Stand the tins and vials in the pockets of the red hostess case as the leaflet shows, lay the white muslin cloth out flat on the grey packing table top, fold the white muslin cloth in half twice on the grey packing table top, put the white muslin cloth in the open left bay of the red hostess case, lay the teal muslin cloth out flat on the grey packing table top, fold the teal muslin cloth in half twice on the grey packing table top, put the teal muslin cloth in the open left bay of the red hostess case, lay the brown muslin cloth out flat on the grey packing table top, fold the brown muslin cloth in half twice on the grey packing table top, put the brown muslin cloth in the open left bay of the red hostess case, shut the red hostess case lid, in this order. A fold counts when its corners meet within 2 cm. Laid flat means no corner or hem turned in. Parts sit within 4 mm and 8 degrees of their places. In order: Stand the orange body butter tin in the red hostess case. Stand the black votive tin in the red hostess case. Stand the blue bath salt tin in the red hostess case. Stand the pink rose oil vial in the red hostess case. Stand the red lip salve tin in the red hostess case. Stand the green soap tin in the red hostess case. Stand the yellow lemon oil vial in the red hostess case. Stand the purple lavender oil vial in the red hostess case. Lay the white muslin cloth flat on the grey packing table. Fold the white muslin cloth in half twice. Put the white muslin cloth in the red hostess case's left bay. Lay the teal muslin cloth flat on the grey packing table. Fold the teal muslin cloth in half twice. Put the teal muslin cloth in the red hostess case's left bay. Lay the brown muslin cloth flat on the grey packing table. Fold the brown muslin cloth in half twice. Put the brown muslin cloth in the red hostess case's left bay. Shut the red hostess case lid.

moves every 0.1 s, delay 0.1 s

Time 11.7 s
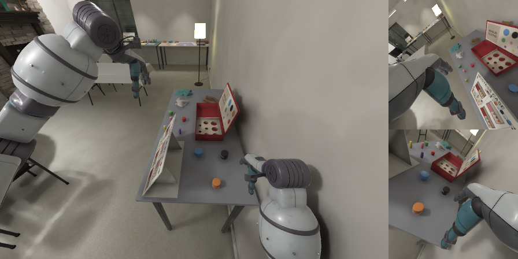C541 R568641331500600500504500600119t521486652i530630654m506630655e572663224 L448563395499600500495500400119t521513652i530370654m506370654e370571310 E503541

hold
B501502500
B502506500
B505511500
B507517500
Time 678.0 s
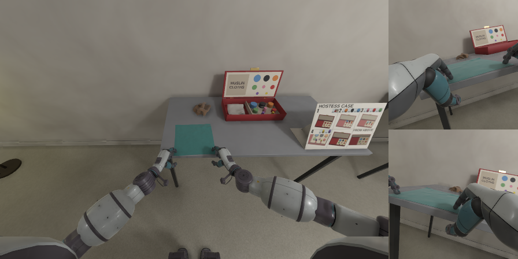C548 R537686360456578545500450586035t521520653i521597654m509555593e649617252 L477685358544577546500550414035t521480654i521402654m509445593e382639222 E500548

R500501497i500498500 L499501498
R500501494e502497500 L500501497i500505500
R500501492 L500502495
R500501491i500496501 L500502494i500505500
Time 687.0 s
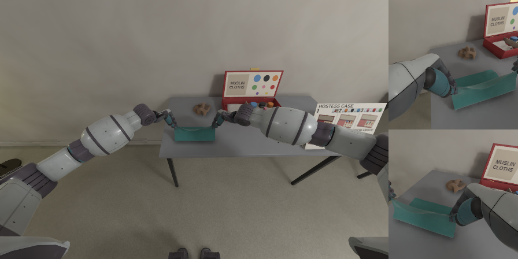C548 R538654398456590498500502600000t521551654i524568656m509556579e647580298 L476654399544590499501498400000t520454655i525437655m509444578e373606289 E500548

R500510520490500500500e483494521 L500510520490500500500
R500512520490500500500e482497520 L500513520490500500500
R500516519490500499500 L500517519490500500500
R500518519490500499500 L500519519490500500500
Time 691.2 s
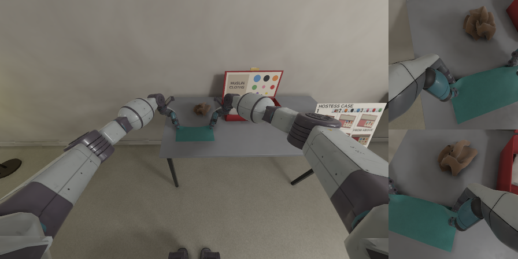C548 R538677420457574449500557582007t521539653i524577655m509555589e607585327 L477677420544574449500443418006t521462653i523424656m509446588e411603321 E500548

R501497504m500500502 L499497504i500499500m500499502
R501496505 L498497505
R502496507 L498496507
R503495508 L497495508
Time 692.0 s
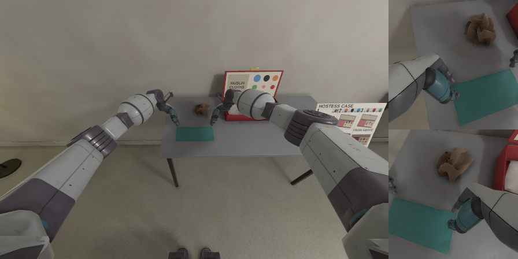C548 R540674424456574449500557582013t521535653i523582655m509554593e605583329 L475674425544574448500442418014t521466653i523418655m509445593e413599324 E500548

R503478499 L496478500
R503477496 L497476496e485492498
R503479494 L497479494e484493497
R502487496 L498488495
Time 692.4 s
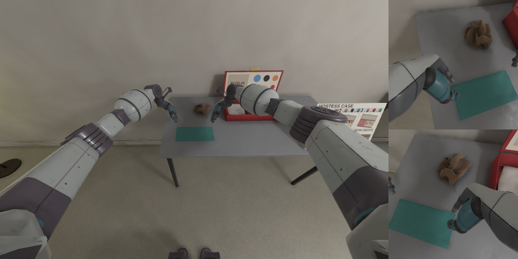C548 R541665425457574449500557582013t521535653i523582655m509554593e609579328 L473665425544574449501443418014t521466653i523418655m509445593e409596324 E500548

L500496499
L500500501
L500500501
hold
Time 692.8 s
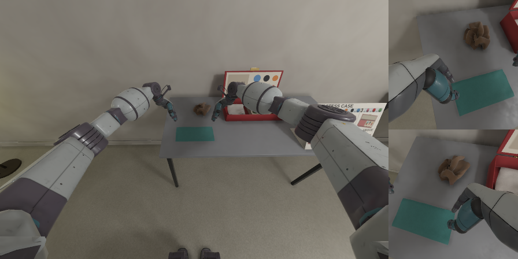C548 R541661423457574449500557582013t521535653i523582655m509554593e611578328 L473661424544574449501443418014t521466653i523418655m509445593e407595324 E500548

R500499499
hold
L500499500
hold
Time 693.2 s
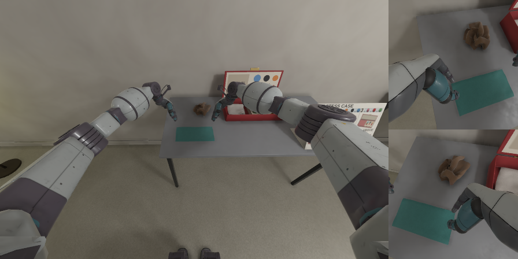C548 R541661423457574449500557582013t521535653i523582655m509554593e611578328 L473661424544574449501443418014t521466653i523418655m509445593e407595324 E500548

hold
hold
hold
R499500498501500500500 L501500495502500500500
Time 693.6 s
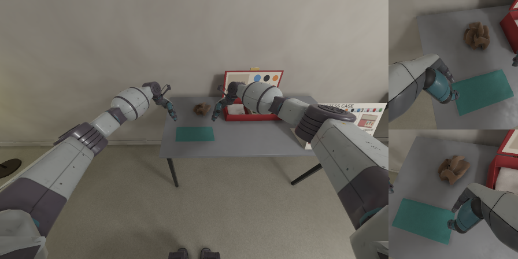C548 R542661423457574449500557582013t521535653i523582655m509554593e611578328 L473660424544574448500442418014t521466653i523418655m509445593e407595324 E500548

R498500495503500500500 L502500489504501500500
R497501490506499499500e518496492 L502501482505502501500
R496501487508499499500e522495489 L503501477507502501500
R496502485509499499500 L504503473509502501500
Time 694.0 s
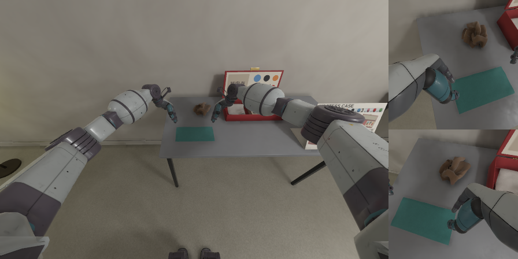C548 R541661420458578453500552586013t521535653i523582655m509554593e615577325 L474661418542577452499448415014t521466653i523418655m509445593e401597319 E500548

R496506484510499499500 L504505471510503501500
R495508485511499498500 L505507473510503501500
R495508487511499498500 L505509477511503502500
R496512487510499498500 L505513480510503502500
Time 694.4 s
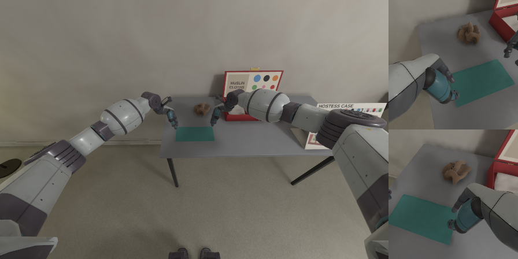C548 R539663416460584463500540592013t521535653i523582655m509554593e625577320 L475663409539584462497460408014t521466653i523418655m509445593e389602309 E500548

R496517488510499498500 L505516483510504502500e487507483
R496518490509499498500 L505518487508504502500e491506487
R496517493507499498500 L504517491507503502500
R498515496505500498500 L503516494505501501500
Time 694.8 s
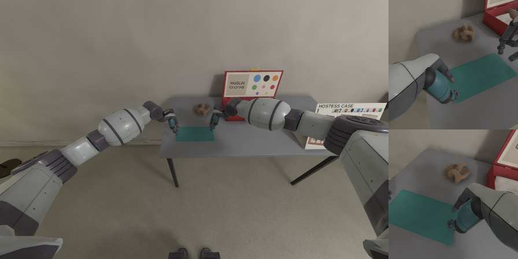C548 R537671411464590477499525597013t521535653i523582655m509554593e629579316 L477670401534590474493475403014t521466653i523418655m509445593e383605302 E500548

R499512497504500499500e501503498 L502512496504501501500
R500511499 L501510498
R501512499 L500511499
R500512499 L500511500
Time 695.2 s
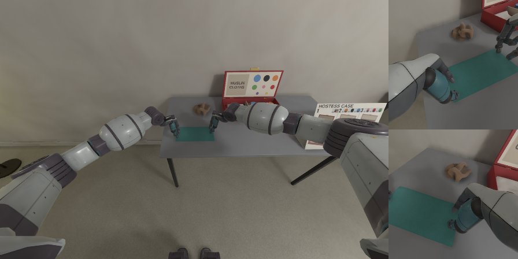C548 R537676410466592481500520598013t521535653i523582655m509554593e630581315 L478675400532592478492479402014t521466653i523418655m509445593e383608299 E500548

R500508501 L500508501
R500505501 L500505501
R500505499 L500504500
hold
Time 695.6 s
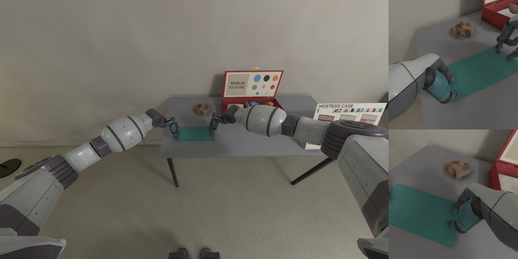C548 R537679410466592481500520598013t521535653i523581655m509554593e629583315 L478679400532592478492479403014t521466653i523418655m509445593e384609298 E500548

hold
Li500501500
L500501500
hold
R500502497i500501500 L500501502
R501502495 L499501504500501500500
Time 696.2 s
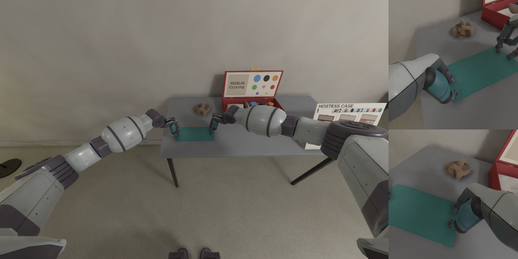C548 R537679410466592481500520598013t521535653i523581655m509554593e629583315 L478679400532592478492479402013t521466653i523419655m509445593e384609298 E500548

R502503493 L499500507500502500500
R502502490 L499500510500502500500i499498501
R502502487500500500500 L501500512500502500500i499497501
R502503485i499502501 L501500512500503500500
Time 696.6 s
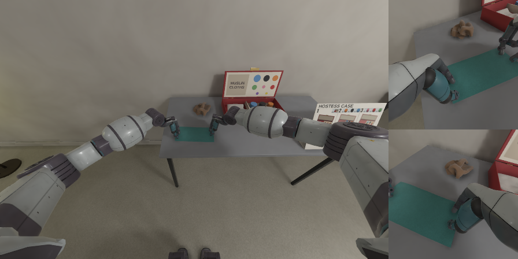C548 R537679407466592481500520598013t521535653i523581654m509554593e631583313 L478679402532592477489479403012t521466653i523421655m509445593e385609300 E500548

R502503484500500501500 L502500512500503500500i499496500
R501503484 L502501512500503500500
R501503484500500500500e509499493 L503500512500503500500i499496500
R499504483e508499493 L503500512500503500500
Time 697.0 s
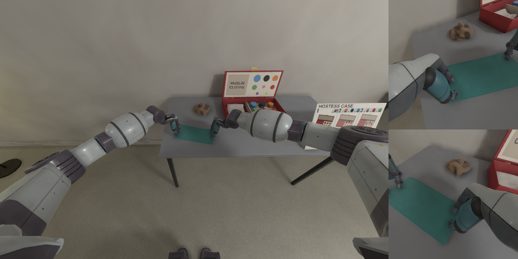C548 R538679401465592482500519598013t521535653i523582655m509554593e635584309 L478679407531592476485479403013t521466653i523420654m509445593e389608304 E500548

R499504482500500501500e508501492 L504500511500503500500
R498504482 L504500510500502500500
R497504481 L505501510500502500500
R496504481i500500499 L506500510500503500500
